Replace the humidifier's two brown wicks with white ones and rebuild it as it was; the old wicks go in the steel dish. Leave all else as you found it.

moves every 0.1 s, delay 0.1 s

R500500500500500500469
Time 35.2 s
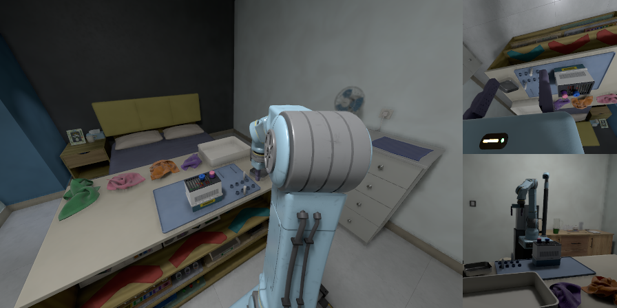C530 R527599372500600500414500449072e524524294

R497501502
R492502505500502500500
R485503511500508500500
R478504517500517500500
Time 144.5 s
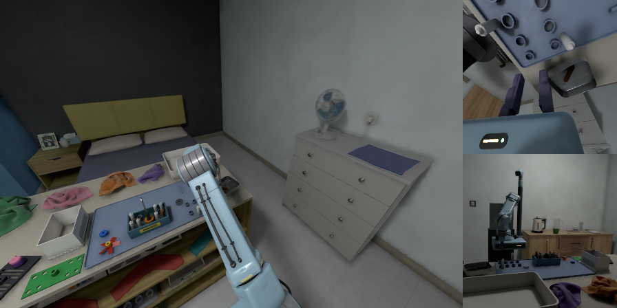C530 R463651414500600500463500593026e474563342

R479497462500489500500
R482504468500492500500
R486511475500495499500
R492513486500497499500
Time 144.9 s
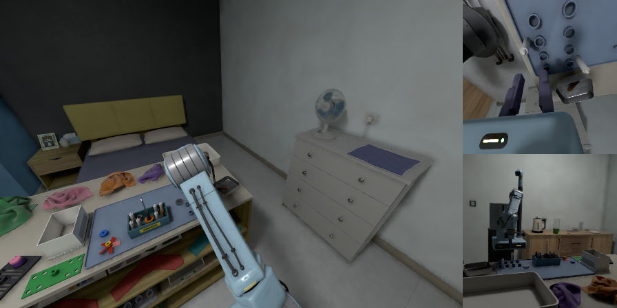C530 R456652400500600500451500587026e471557333

R497511494
R500506499
hold
hold
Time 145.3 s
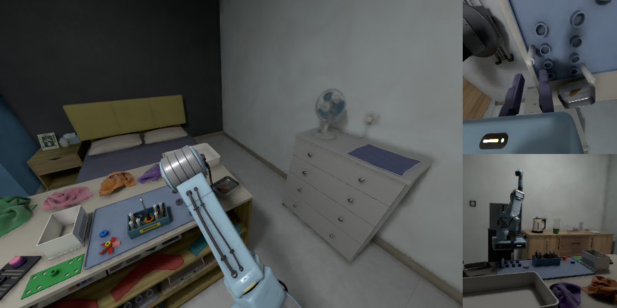C530 R455655399500600500450500587026e470558333

hold
R500503499
R500508497
R500516496499500501500
R500522498
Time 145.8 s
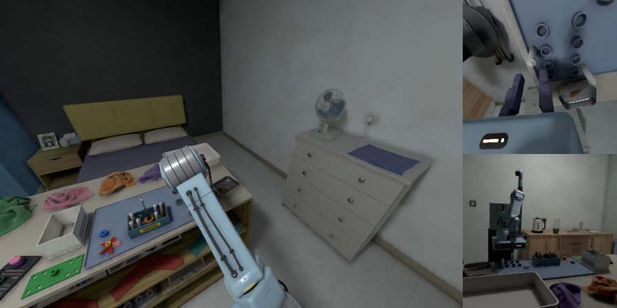C530 R455657398500600500450500587026e470559334

R500522499
R499519499
R501513498
R503509496
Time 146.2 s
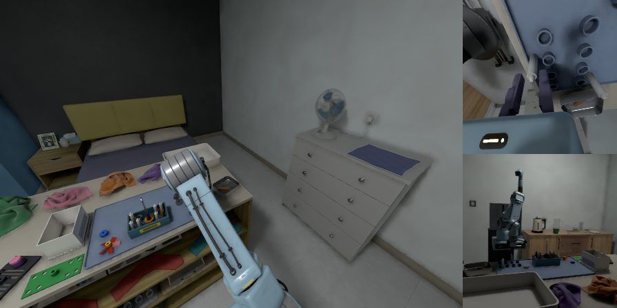C530 R454666397499600500450500587026e468563337

hold
hold
hold
R500500500500500500485
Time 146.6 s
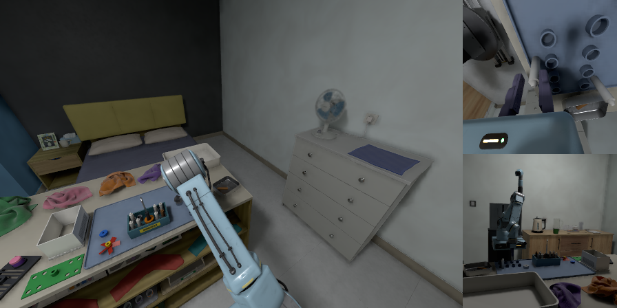C530 R455668396499600500450500587026e468563336

hold
hold
hold
hold
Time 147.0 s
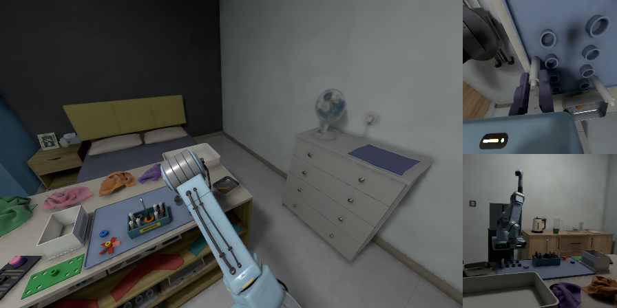C530 R455667396499600500450500587015e468563336

hold
R500500500500500500495
hold
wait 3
R500497500
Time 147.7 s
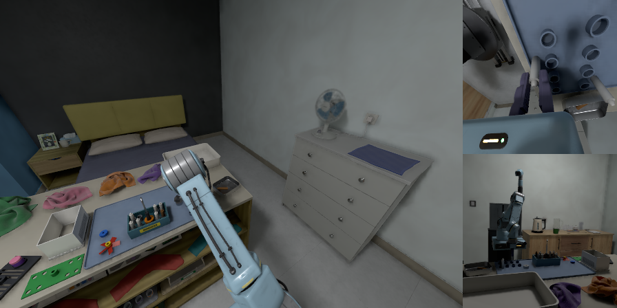C530 R455667396499600500450500587015e468563336

R500492500
R500485500
R498478500
R491470500
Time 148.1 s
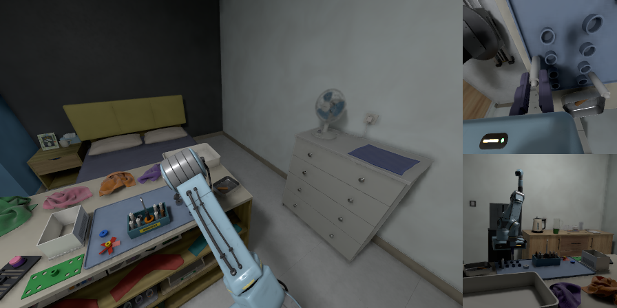C530 R455661396499600500451500587015e469560334

R482464499
R472462499
R466462500
R462464500
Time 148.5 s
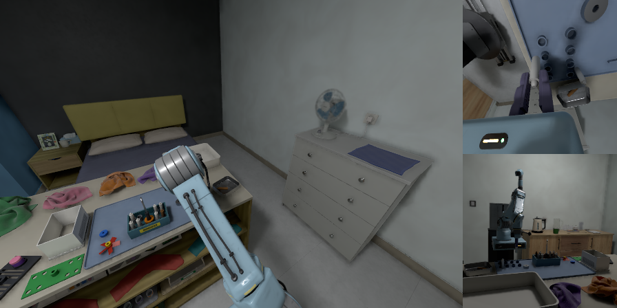C530 R444645396500600500451500587015e468556328

R460465499
R459466499
R459467499
R457468499
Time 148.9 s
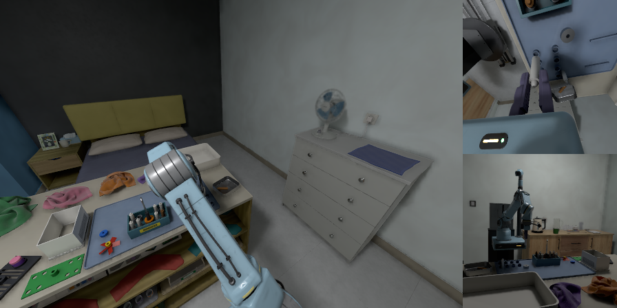C530 R426630395500600500451500587015e463559326

R457469499
R461474499
R464479499500500501500
R467484500
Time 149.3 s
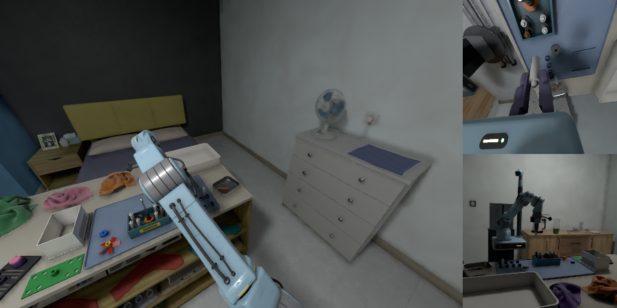C530 R409618395499600500451500587015e457567329

R470491501
R476499500
R486507500
R494508500
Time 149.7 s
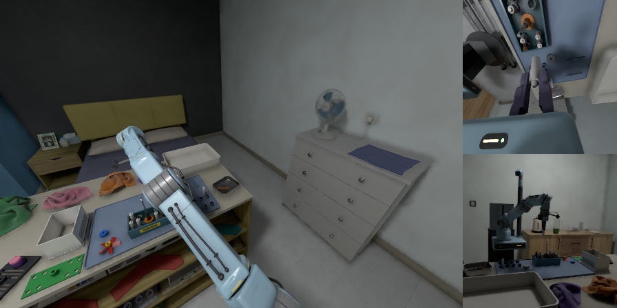C530 R399616395499600500451500587015e453579335

R498505500
hold
R500500500
hold
hold
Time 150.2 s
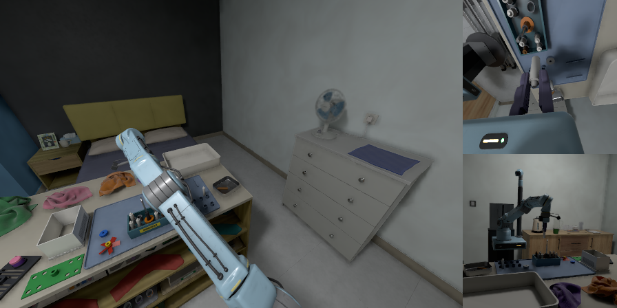C530 R399618395499600500451500587015e453580335

B500503500
B500514500
B500529500
B500540500
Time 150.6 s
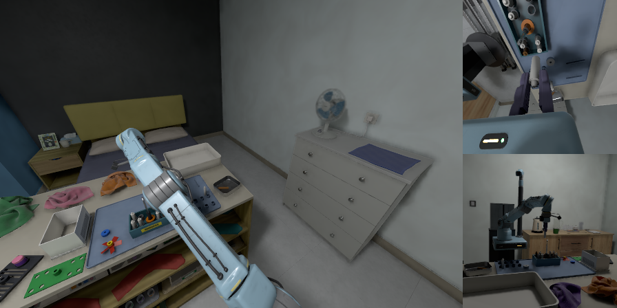C530 R398618395499600499451500587015e453580335

B500541500
B500532499
B500515499
hold
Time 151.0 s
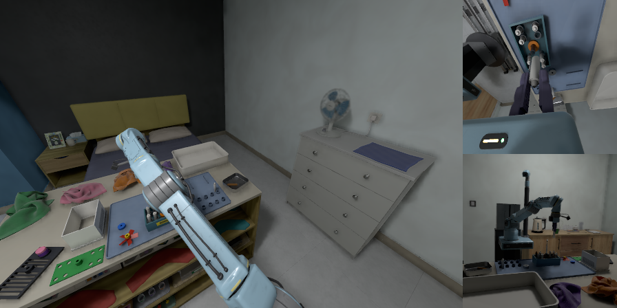C530 R399618395499600500451500587015e454580335

hold
hold
hold
hold
